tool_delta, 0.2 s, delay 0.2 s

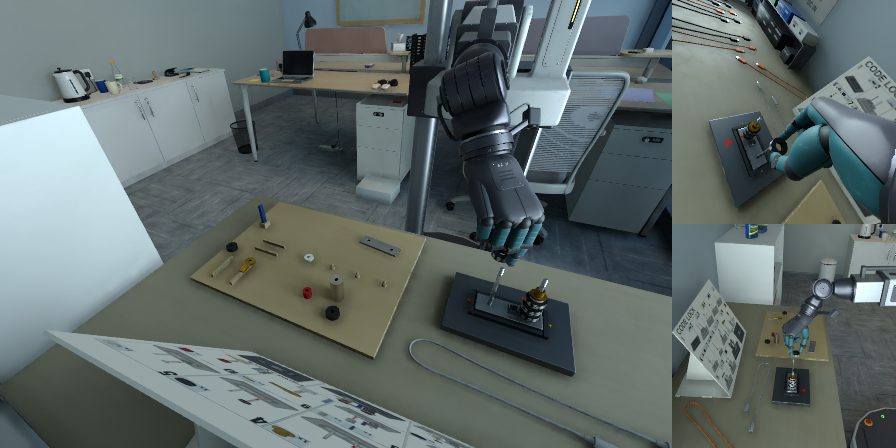R 226 303 336, 8 100 3, 15 1 -99, 5, tips 15 30 122, 15 68 123, 7 33 76, -8 29 69, -17 31 61. Base. Camera 443, -3 59 81, 100 6 0

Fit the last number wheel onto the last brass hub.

R545541503502501473495t501505498i501495499m500500500r500500499l501500501 B500500500
